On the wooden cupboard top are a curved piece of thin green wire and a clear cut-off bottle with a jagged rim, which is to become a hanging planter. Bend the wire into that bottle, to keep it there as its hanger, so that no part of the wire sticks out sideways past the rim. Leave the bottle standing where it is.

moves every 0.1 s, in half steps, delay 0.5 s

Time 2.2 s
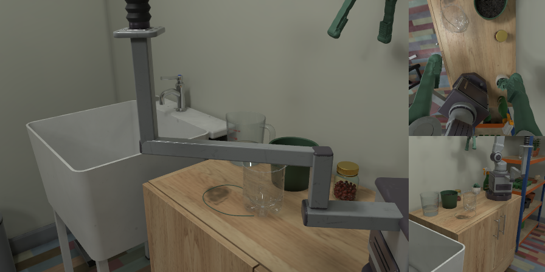C522 R573528442482598511596515524100

hold
R488508516500492497500
R472522545500480494500
R452538567500470494500
R434552580501462493500
R422566581501458490500
R417574574499458492500
R414582563501460493500
R413588552502462494500
R412592540502462494500
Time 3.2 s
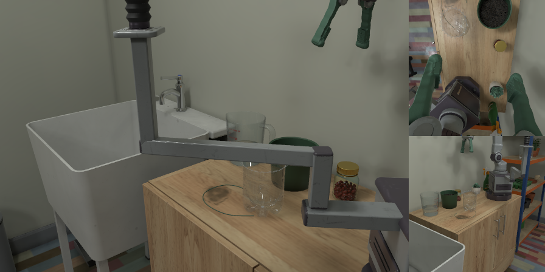C522 R563536455485599507589511544100

R413596533502462494500
R415600525501464496500
R416604515501464496500
R420608504501464496500
R425610498501466496500
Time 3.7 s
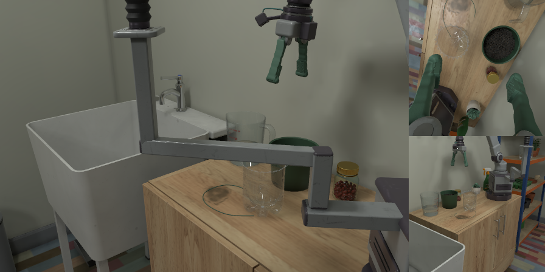C522 R540558471491600502568504573100

R430614490503468497500
R435616483501470498500
R443616477500472497500
R453614475500474497500
R466602478501478498500
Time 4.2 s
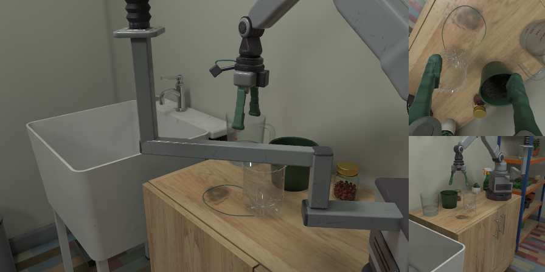C522 R519587474497600500540501592100

R480582483502486501500
R491550489502494501500
R498520496
R500504500
hold
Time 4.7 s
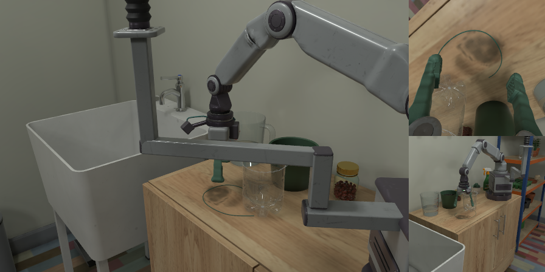C522 R505618468500600500516500599100

R500500500500500500474
R500504503499502502500
R503512505499504504500
R505518507500506506500
R503518505502504504500
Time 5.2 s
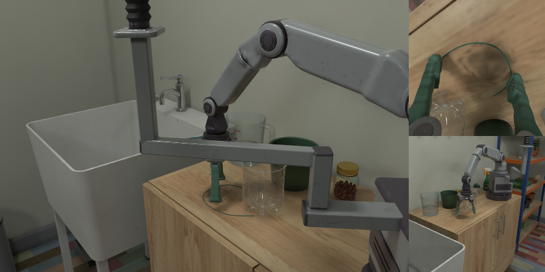C522 R504624466500600500513500599100

R500516503502502504500
R500514500500502503500
R492510501500502506500
R478504504501500511500
R464502505503498521500
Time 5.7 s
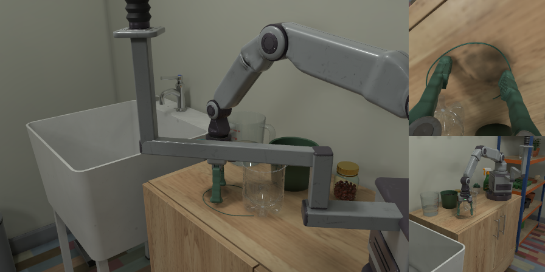C522 R504628468497600500516500599074

R451502505505498528500
R446500504505498534500
R448500505505500534500
R458500506505500534513
R462500504505498531500
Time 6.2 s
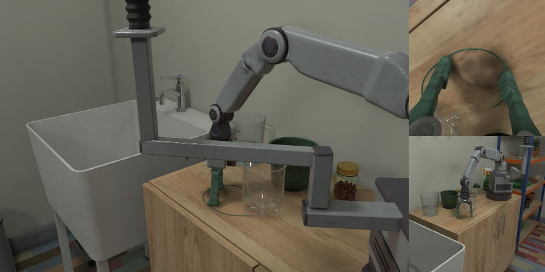C522 R500629469485599503518500598074

R468500507505494528500
R475498502503480524500
R480498499501466520500
R487498494500456513500
R495500493499454507500
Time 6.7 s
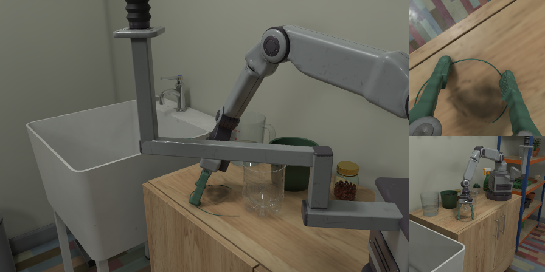C522 R489629470460591507517500598087

R501500493500454503500
R504500493500458503500
R504500493500466500500
R504502495500474500490
R503500497500486500490
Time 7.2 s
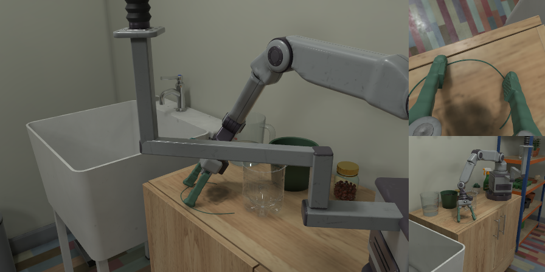C522 R484629469447584492486500599087

R501500498500496500490
R499502502500500500489
R499502502500502500500
hold
R497500503500506500504
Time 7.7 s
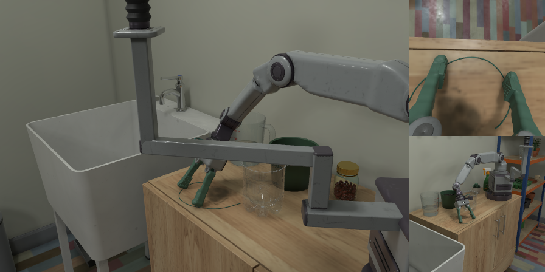C522 R485628468450584477459500591079

R492490509500518500500
R488482514500532500514
R487484518500542500500
R486492522500546500513
R485498524502548501500
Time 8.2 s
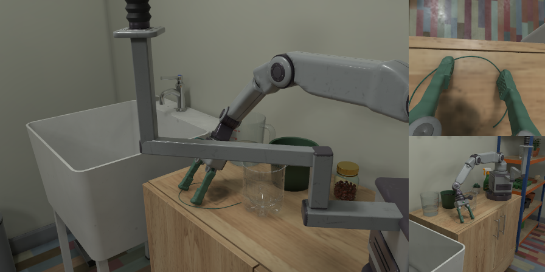C522 R485628468450584478460500592070

R486500522502548501505
R487502521500546500500
R490506518500540500500
R494516513500524500500
R498520506500510500500
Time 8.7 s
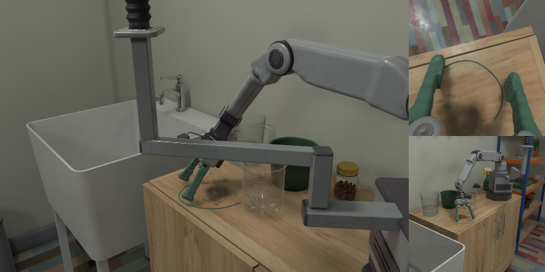C522 R482626473446584498497500600095

R499512502
hold
R500500500500500500500
hold
R501500498500500500497
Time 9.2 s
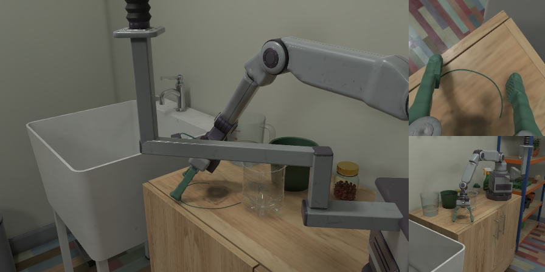C522 R480629477447584514526500597098

R504500493
R508498491500502500460
hold
R501500498
hold
hold
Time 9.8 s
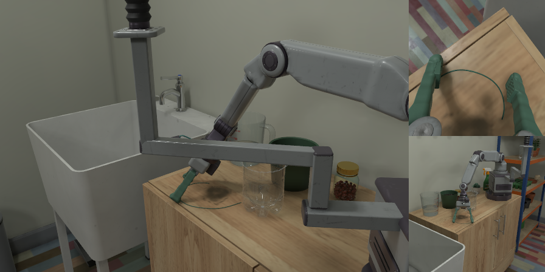C522 R480629477447584514526500597095

hold
R500502497500496500500
R499502492500486500500
R499504486500476500500
R500504482500464500500
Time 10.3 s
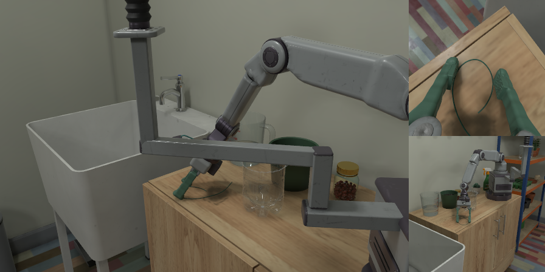C522 R481628476448584515527500596056

R501504477500458500500
R502504476501454498500
R502504476500452497500
R502504476500452497500
R502504476500454500500
